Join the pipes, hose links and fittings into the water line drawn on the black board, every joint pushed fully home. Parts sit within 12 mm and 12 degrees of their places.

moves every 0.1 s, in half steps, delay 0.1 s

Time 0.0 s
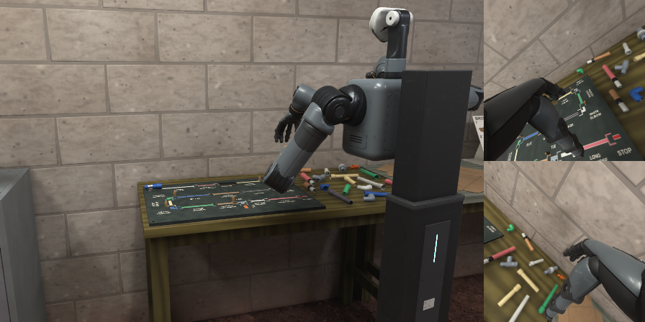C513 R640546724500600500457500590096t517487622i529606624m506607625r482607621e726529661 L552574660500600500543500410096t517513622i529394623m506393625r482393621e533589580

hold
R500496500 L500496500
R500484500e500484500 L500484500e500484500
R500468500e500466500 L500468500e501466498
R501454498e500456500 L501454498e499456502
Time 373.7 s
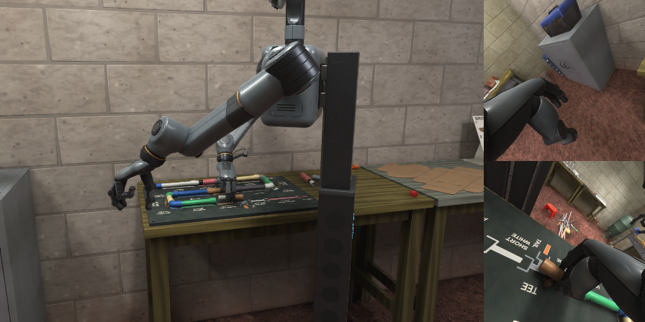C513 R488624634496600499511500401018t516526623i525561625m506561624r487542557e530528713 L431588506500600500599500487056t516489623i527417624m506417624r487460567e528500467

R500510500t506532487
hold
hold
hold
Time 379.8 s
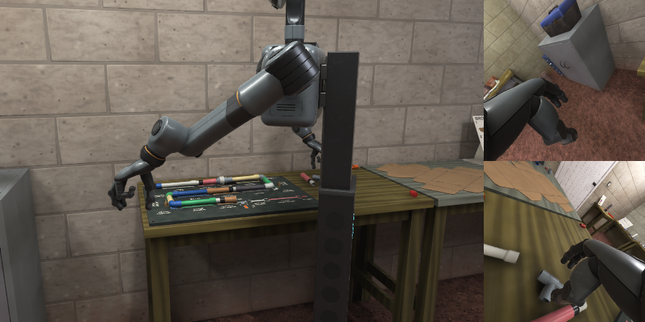C513 R594617727500600500588500453056t517510623i527583625m506583625r487540566e573485716 L431588506500600500599500487056t516489623i527417624m506417624r487460567e528500467

hold
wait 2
R508516513t500507500i500495500m500495500
R515532524500502500500
R513542524i500495500m500495500
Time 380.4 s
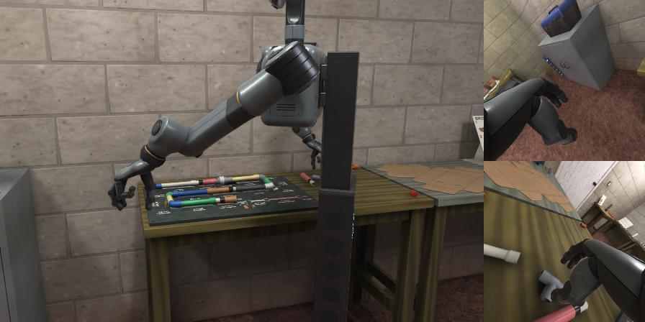C513 R595618728500600500588500453053t517512623i527582625m506582625r487540566e573486716 L431588506500600500599500487056t516489623i527417624m506417624r487460567e528500467

R509542516502500501500t500504500i500495500m500495500
R506536508i500495500m500495500
R502526501t500503500i500495500m500495500
R500516500t500503500i500495500m500494500
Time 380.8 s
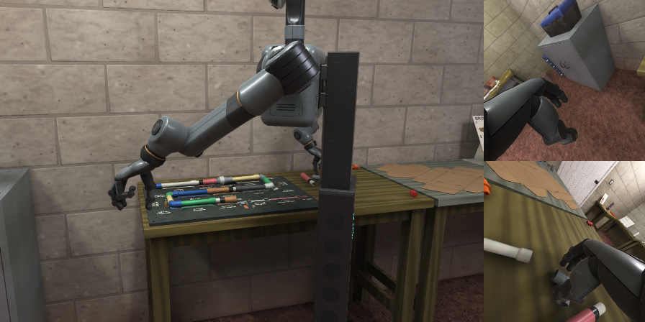C513 R597627732499600500588501453040t517518623i526575625m506575625r487540566e572495718 L431588507500600500599500487056t516489623i527417624m506417624r487460567e528500467

R500508500t500503500i500495500m500494500
Rt500503500i500495500m500494500
R500502500t500503500i500495500m500494500
Rt500504500i500495500m500494500
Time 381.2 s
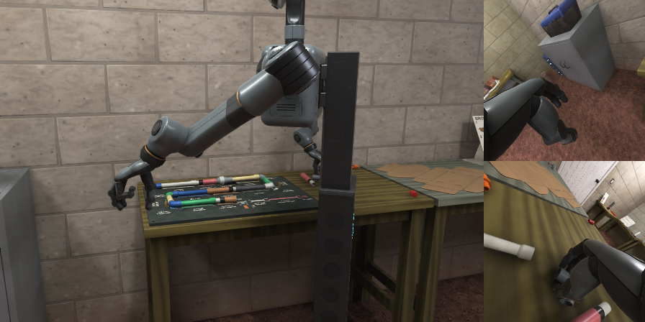C513 R597629732499600501588501453030t517522623i525569625m506568625r487540566e572498718 L431588506500600500599500487056t516489623i527417624m506417624r487460567e528500467

Ri500495500m500494500
Rt500499500i499495500m500499499
Ri499495500m500500499
Rt500506499i500497499m500496498
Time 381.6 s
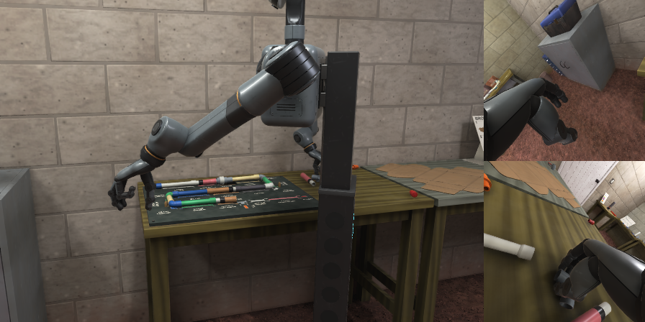C513 R597629732499600501588501453023t517523624i525563625m506563625r487540566e572498718 L431588506500600500599500487056t516489623i527417624m506417624r487460567e528500467

Rt501520495i499493497m500490496r500500498
Rt503531490i499488495m500485494r500500497
Rt503533488i499486494m500484493r500500497
Ri499485494r500500497
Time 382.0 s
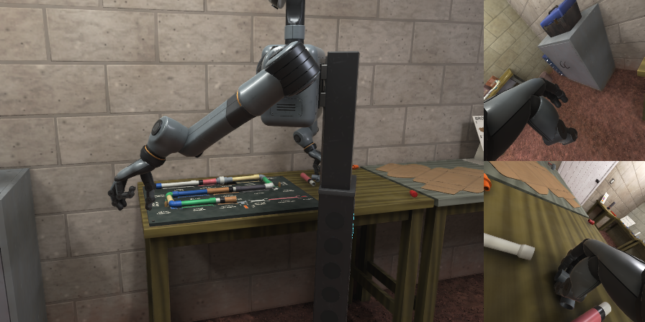C513 R597629732499600501588501453019t517525623i525561624m506561624r487540565e572498718 L431588506500600500599500487056t516489623i527417624m506417624r487460567e528500467

Rt503531489r500500497
R500496500r500500497
R499474496500502500500t504531489r500500497
R500450487500504500500
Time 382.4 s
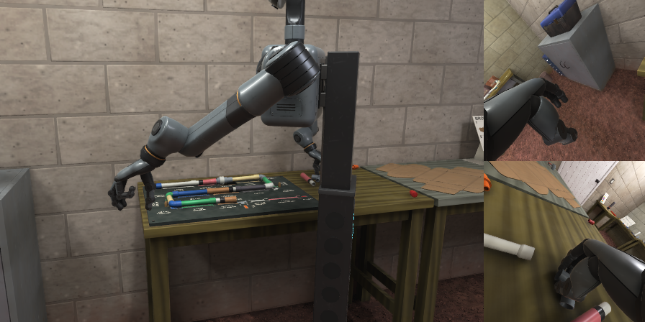C513 R597629732499600501588501453019t517526623i525561624m506561624r487540561e572498718 L431588506500600500599500487056t516489623i527417624m506417624r487460567e528500467

R502438465500512500500r500501498
R504438440500518500500
R505452419500524500500
R507470407498528499500r500501498
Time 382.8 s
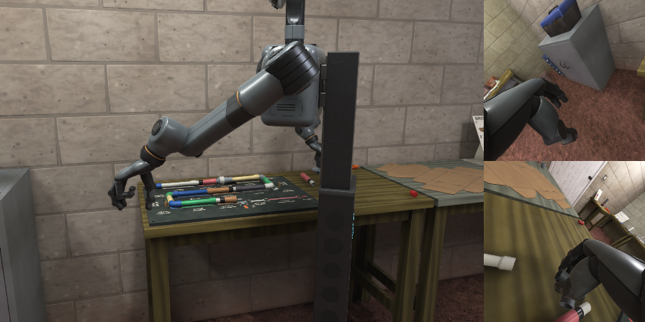C513 R598617724500600501584501446019t517526623i525561624m506561624r487541558e573485715 L431588506500600500599500487056t516489623i527417624m506417624r487460567e528500467

R509488403498530499500
R507500401498532499500
R507512401498532499500
R506524405499530502500
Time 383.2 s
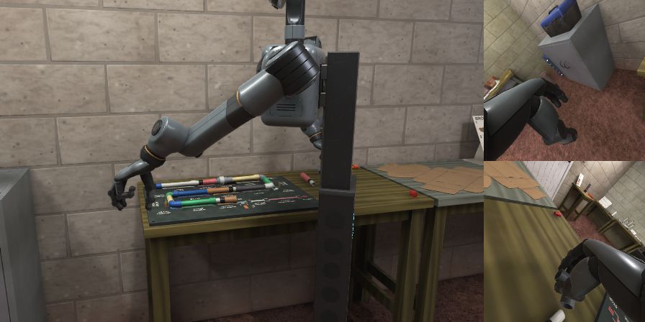C513 R600613703500600501570500428019t517526623i525561624m506561624r487542556e574479713 L431588506500600500599500487056t516489623i527417624m506417624r487460567e528500467

R505542419499524502500
R504556440498518499500
R504554465498510499500e493560514
R501542485500504500500e495544509
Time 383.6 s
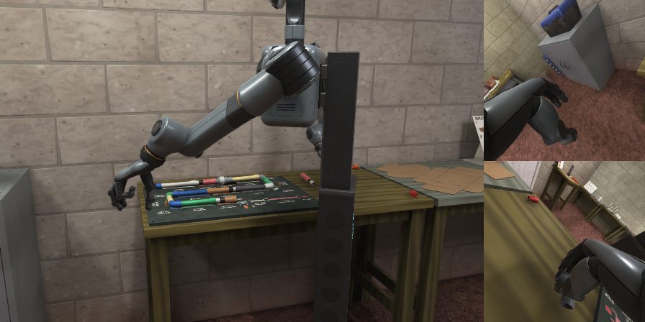C513 R601622685500600500555500416019t517526623i525561624m506561624r487542556e575489716 L431588506500600500599500487056t516489623i527417624m506417624r487460567e528500467

R499526497e499526504
R503512497e499514502
R498504499
hold
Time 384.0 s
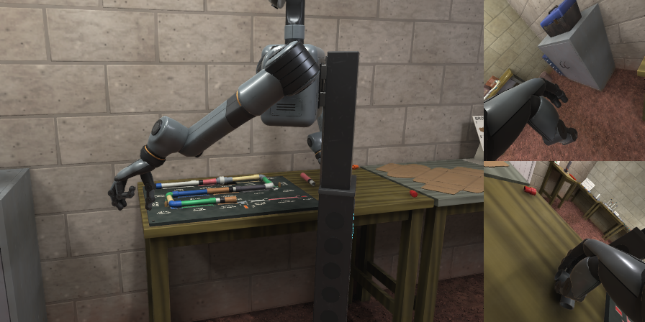C513 R601629684500600500553500415019t517526623i525561624m506561624r487542556e574496717 L431588507500600500599500487056t516489623i527417624m506417624r487460567e528500467

hold
hold
Rt502516496i499493498m500492497
Rt500501500i500499500m500499500
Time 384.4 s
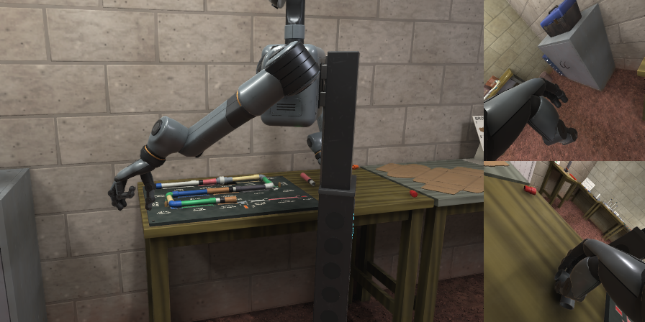C513 R601629684500600500553500415019t517526623i525561624m506561624r487542556e574496717 L431588506500600500599500487056t516489623i527417624m506417624r487460567e528500467

Rt500499500i500501500m500501500
Rt500499500i500501500m500501500
Rt500499500i500502500m500502500
Rt500498500i500503500m500502500
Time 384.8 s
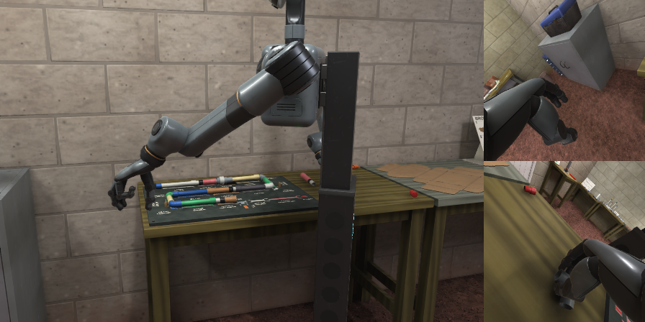C513 R601629683500600500553500415023t517523623i525563624m506563625r487542556e574496717 L431588506500600500599500487056t516489623i527417624m506417624r487460567e528500467

Rt500493500i501510500m500511500r500499504
Rt500489500i501515500m500516500r500498506
Rt500492500i501513500r500498506
Rt500497500r500500506
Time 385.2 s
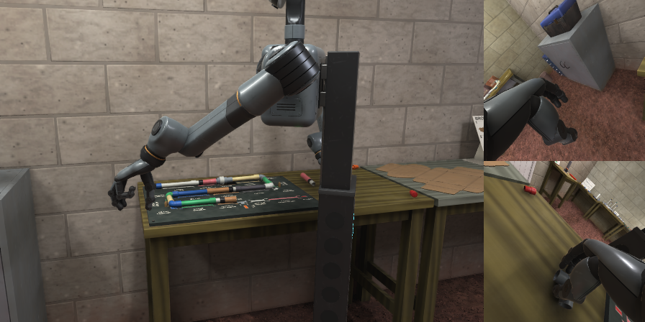C513 R601629683500600500553500415040t517516624i526572625m506573625r487541560e574496717 L431588506500600500599500487056t516489623i527417624m506417624r487460567e528500467

Rr500500504
Rr500500503
hold
hold
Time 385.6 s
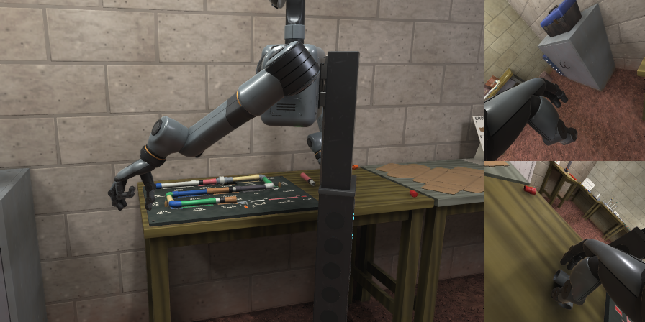C513 R601629684500600500553500415050t517513624i527580624m506580625r487540566e574496717 L431588506500600500599500487056t516489623i527417624m506417624r487460567e528500467

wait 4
R500476500
R500434500
R500428500
R499462497
